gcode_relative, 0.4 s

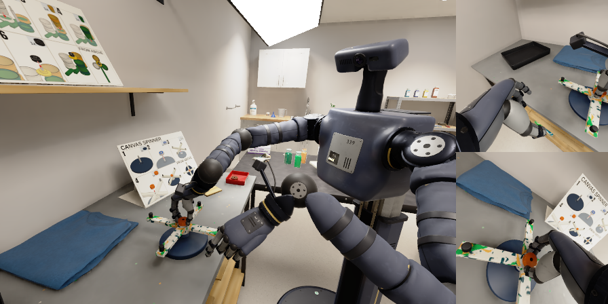R 654 -78 91, 1 1 -100, 63 -78 0, 25, tips 13 26 124, 24 65 125, 7 67 125, -10 43 56, -22 42 51. L 569 142 152, 17 -47 -87, -94 -34 0, 55, tips 15 1 125, 15 -94 125, 6 -44 74, -10 -40 66, -22 -39 60. Camera 694 555 512, -28 -92 -28, -96 28 2

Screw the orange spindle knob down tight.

T1 G91 G1 X0.0 Y0.3 Z0.0 A0.0 B-0.3 C-25.9 S25.5
T1 M100 (thumb) -2.8 -22.0 6.1
T1 M100 (index) 1.6 8.6 1.9
T1 M100 (middle) 0.6 10.2 3.1
